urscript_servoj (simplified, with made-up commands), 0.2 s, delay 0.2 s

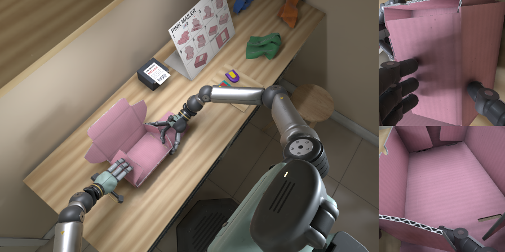R joints 47 47 -70 83 -40 33 127, 546 -89 851, 6 91 -41, 99 -9 -7, 126, tips 0 -72 144, 23 103 129, 0 104 128, -23 -2 138. L joints 80 56 -102 98 -30 24 43, 561 125 913, 12 -77 -63, 13 64 -75, 55, tips 0 39 145, 23 -35 146, 0 -34 146, -23 -34 146. Torso joints 745. Base. Camera 214 185 1999, 23 -33 -91, -75 -66 5
right: servoj([0.8280, 0.8268, -1.2139, 1.4441, -0.6990, 0.5694, 2.2086])
right: rq_move(0)
right: set_thumb([0.000, -0.072, 0.144])
right: set_index([0.023, 0.103, 0.129])
right: set_middle([0.000, 0.104, 0.128])
right: set_ring([-0.023, -0.002, 0.138])
left: servoj([1.4043, 0.9715, -1.7866, 1.7105, -0.5207, 0.4104, 0.7485])
left: rq_move(144)
left: set_thumb([0.000, 0.039, 0.145])
left: set_index([0.023, -0.035, 0.146])
left: set_middle([0.000, -0.034, 0.146])
left: set_ring([-0.023, -0.034, 0.146])
set_torso([0.745])
set_base([0.000, 0.000, 0.0000])

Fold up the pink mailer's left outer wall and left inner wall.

right: servoj([0.8260, 0.8242, -1.2183, 1.4365, -0.7017, 0.5711, 2.2061])
right: set_thumb([0.000, -0.068, 0.145])
right: set_index([0.023, 0.097, 0.133])
right: set_middle([0.000, 0.103, 0.128])
right: set_ring([-0.023, -0.008, 0.132])
left: servoj([1.4027, 0.9702, -1.7865, 1.7093, -0.5193, 0.4111, 0.7491])
left: rq_move(147)
left: set_thumb([0.000, 0.036, 0.145])
left: set_index([0.023, -0.034, 0.147])
left: set_middle([0.000, -0.034, 0.147])
left: set_ring([-0.023, -0.034, 0.147])
set_base([0.000, 0.000, -0.0003])
